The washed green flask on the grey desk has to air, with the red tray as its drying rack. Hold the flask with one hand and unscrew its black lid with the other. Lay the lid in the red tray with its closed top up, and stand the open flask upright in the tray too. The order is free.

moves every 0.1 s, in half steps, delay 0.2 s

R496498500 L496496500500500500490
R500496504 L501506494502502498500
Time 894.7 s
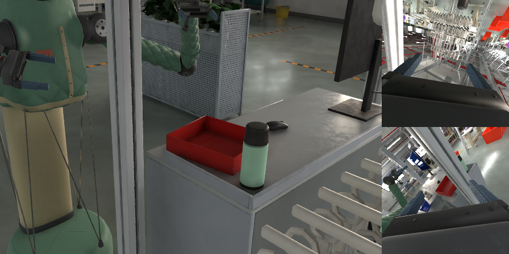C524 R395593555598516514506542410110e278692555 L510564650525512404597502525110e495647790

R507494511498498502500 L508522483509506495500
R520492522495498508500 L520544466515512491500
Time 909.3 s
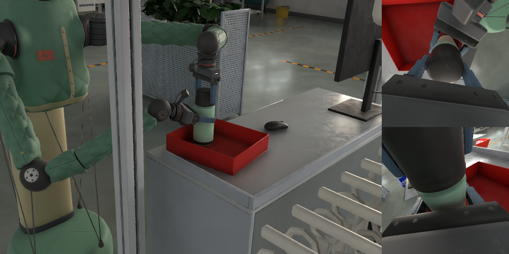C524 R521656629588526540541500409077e363695576 L516638627500600500425500566077e524599751

L496498500500480500500
hold
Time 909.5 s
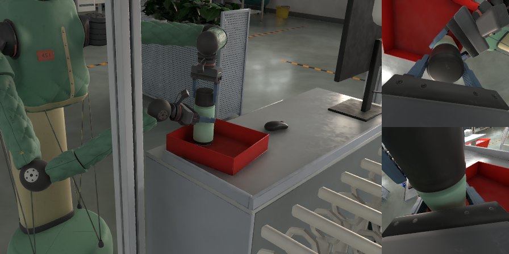C524 R521656629588526540541500409077e363695576 L516638627500600500409500541093e524599751

L496496502500504500500
L496496502500524500500
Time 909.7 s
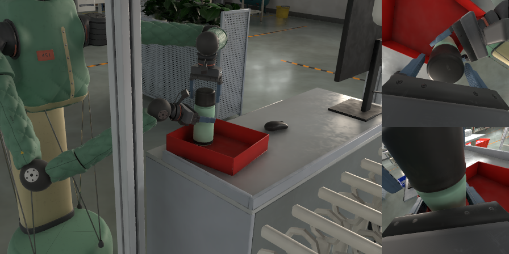C524 R521656629588526540541500409077e363695576 L516638627500600500407500537095e524599751

L498496500500548500500e501500492
L498496500500574500500
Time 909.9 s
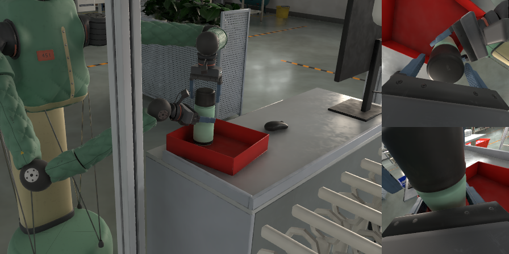C524 R521656629588526540541500409077e363695576 L516638627500600500408500540095e524599751

L496496500500592500500
L496498502500598500500
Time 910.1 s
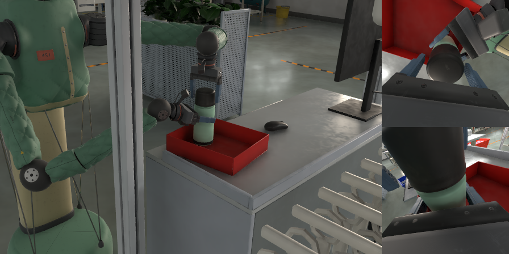C524 R521656629588526540541500409077e362694577 L516638627500600500419500558095e524599751

L496496500500598500500e502496496
L496498500500596498500
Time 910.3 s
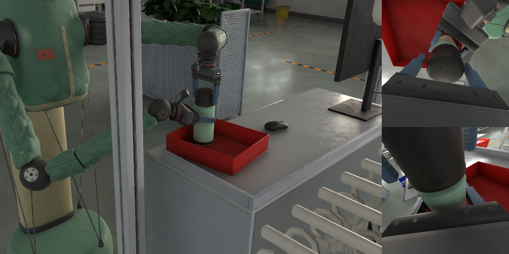C524 R521656629588526540541500409077e362694577 L516638627500600500444500583095e524599751

L498496500500598498500
L498494500500598500500
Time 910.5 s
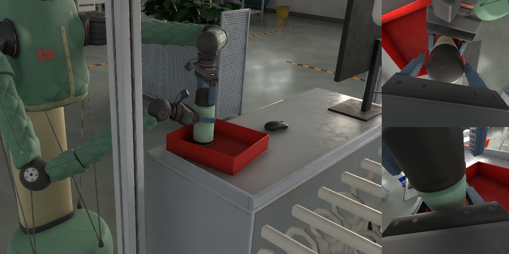C524 R521656629588526540541500409077e363695576 L516638627500600500477500597095e525598751

L496496500500596500500
L496496500500592500500
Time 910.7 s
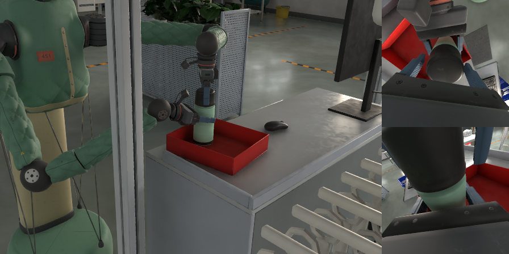C524 R521656629588526540541500409077e363695576 L516638627500600500512500599095e525598751

L496496500500578500500
L496496500500548500500e501500494
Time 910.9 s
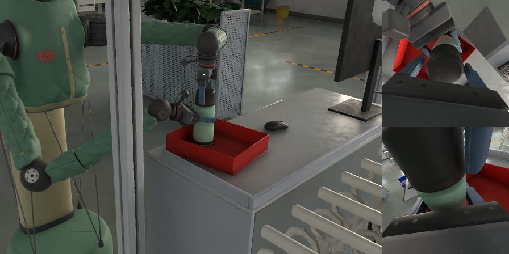C524 R521656629588526540541500409077e363695576 L516638627500600500546500589095e525599751

hold
hold
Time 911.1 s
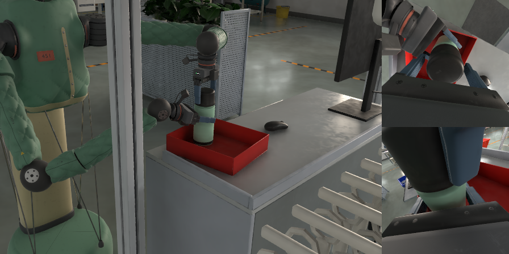C524 R521656629588526540541500409077e363695576 L516638627500600500567500574095e525599751

L498498502500498500460
L498496502500500500460
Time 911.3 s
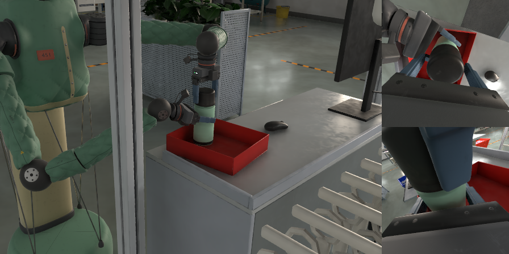C524 R521656629588526540541500409077e363694576 L516638627500600500569500572095e525598751

L498496500500500500460
L496498500500500500460
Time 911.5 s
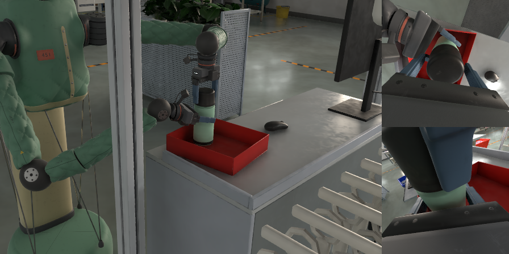C524 R521656629588526540541500409077e363694577 L516638627500600500569500572082e524598751

L496498500500496500490
L496498500500476500490
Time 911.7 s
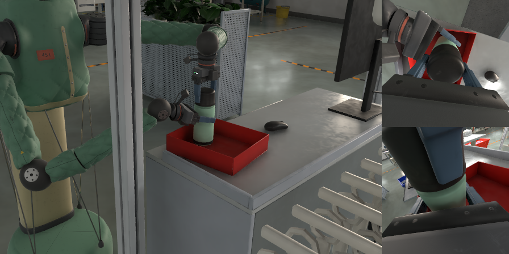C524 R522656630588526540541500409077e363694576 L516638627500600500569500572077e524598751

L496496500500450500490
L496496500500426500500
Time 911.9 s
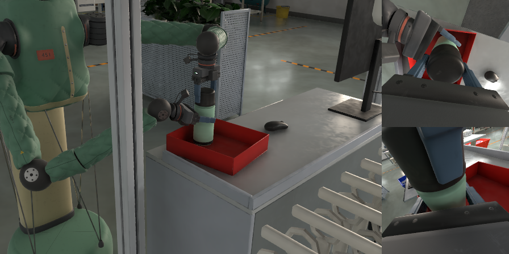C524 R521656630588526540541500409077e363694576 L516638627500600500567500574077e525598751

L496494500500410500500
L496492502498404500500e500498496
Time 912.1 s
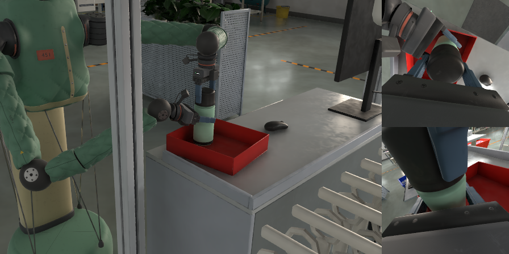C524 R521656629588526540541500409077e363694576 L516638627500600500550500587077e525599751

L496492502498400500500
L496490500500400498500
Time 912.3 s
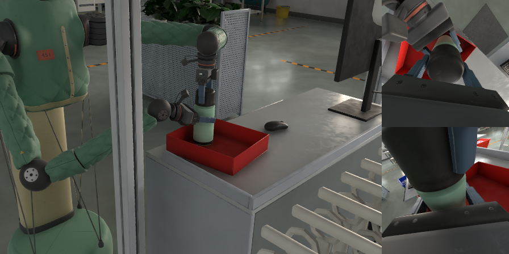C524 R521656629588526540541500409077e363694576 L516638627500600500519500598077e524599751

L498490500500402500500
L498490500500398500500
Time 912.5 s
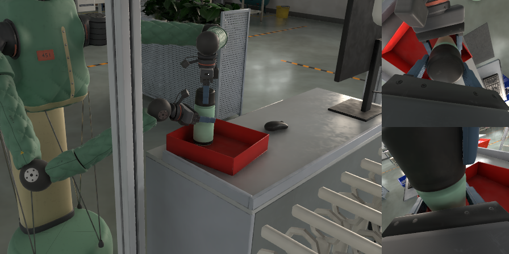C524 R521656630588526540541499409077e363694576 L516638628500600500483500598077e525598751

L498488500500402498500e502498498
L496490500500408498500
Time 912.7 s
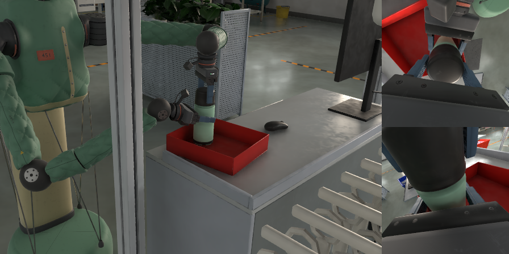C524 R521656629588526540541500409077e363694576 L516637627499600500449499586077e524599751

L496492500500424500500
L496494500500452500500
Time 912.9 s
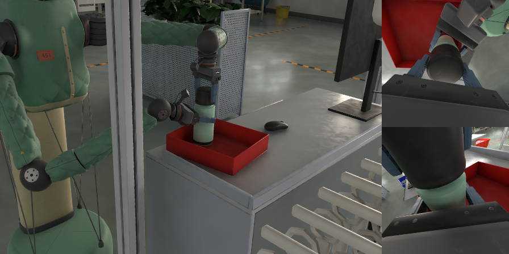C524 R521656629588526540541500409077e363695576 L516636627500600500422500563077e525598751

L498496502500482500500
L496496502
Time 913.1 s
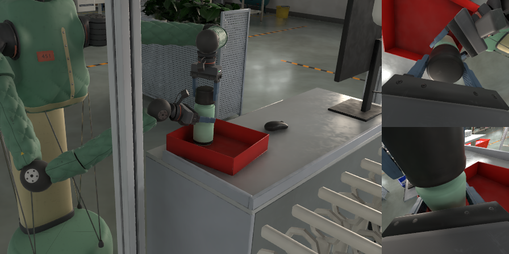C524 R521656629588526540541500409077e363695576 L516636627500600500409500541077e525598751

hold
L496492500
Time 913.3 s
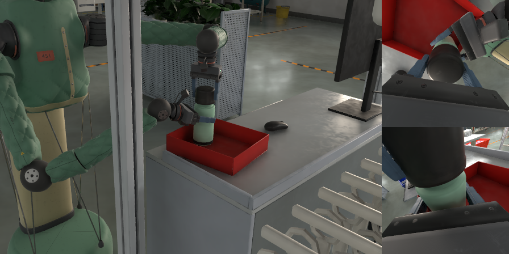C524 R521656629588526540541500409077e363695576 L516636627500600500407500537077e525598751

L498476500
L498456500
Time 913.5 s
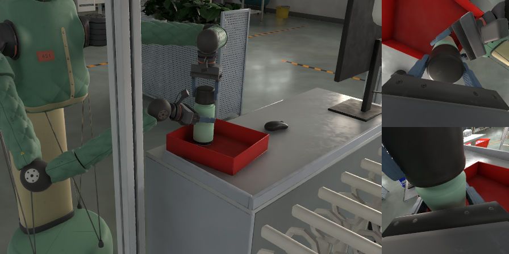C524 R521656629588526540541500409077e363695576 L516636628500600500407500538077e525598751

L498432498500502500500
L506422497500504500500
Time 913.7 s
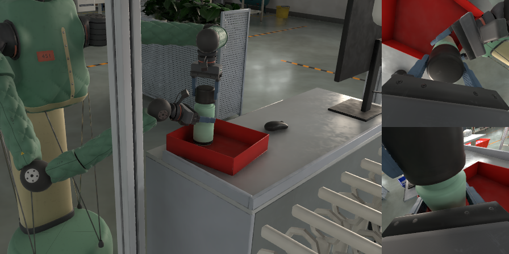C524 R521656629588526540541500409077e363695576 L516633628500600500407500538077e525597751

L533438487500514500500
L563466476500526500500e505490470
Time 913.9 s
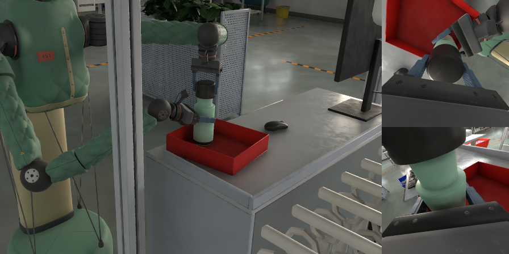C524 R521656629588526540541500409077e363695576 L517626627500600500408500539077e525595749

Re504490500 L585494470500534500500
L589514471500536498500e506508462
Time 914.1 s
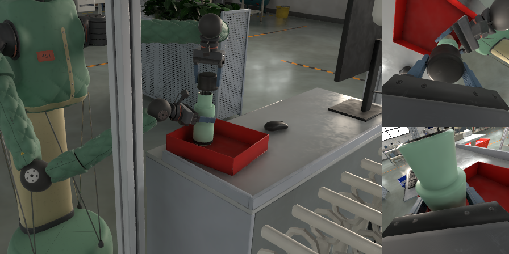C524 R521656629588526540541500409077e363694577 L522620626499600500410500545077e526593747

L573546475500534498500e505518470
Re508496499 L556570480498532498500
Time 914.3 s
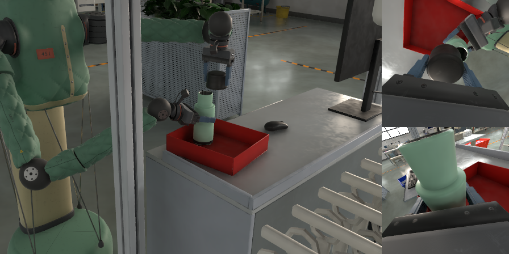C524 R521656629588526540541500409078e363694577 L531621622499600500417499555077e526594744

L540594486498528498500
L533602489500528498500
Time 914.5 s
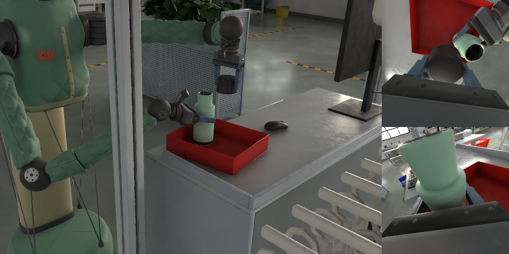C524 R521656629588526540541500409077e363695576 L539627620499600500424499565077e526595742

L527610491500526498500
L525608490500524498500
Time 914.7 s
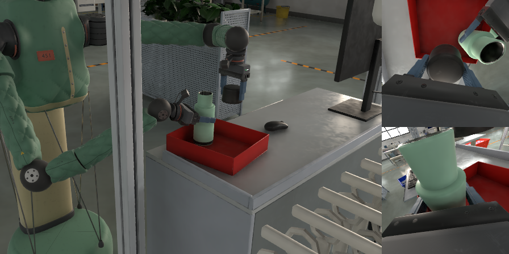C524 R522656629588526540541500409077e363695577 L543637618499600500431500573077e526598742

L515608493498522500500
L504602496498518500500
